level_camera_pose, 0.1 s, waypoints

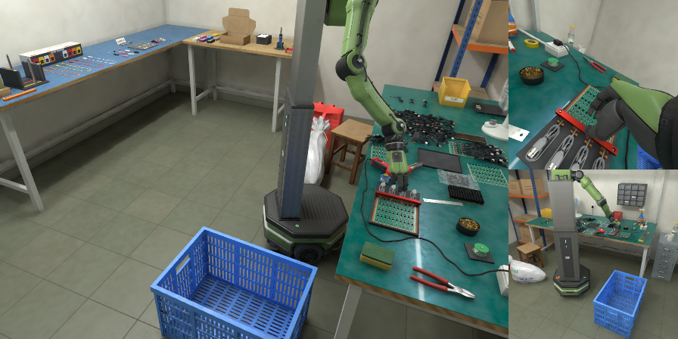R 588 749 1081, 23 97 -5, -21 0 -98, 21, tips 15 29 124, 24 64 125, 6 65 125, -10 40 66. Base. Camera 1594, 2 54 84, 100 -4 0
R647687520523597495479500402021t500500500i500500500m500500500r500500500 B500500500

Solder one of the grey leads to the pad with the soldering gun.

R647686520524597494479500402021r500501499
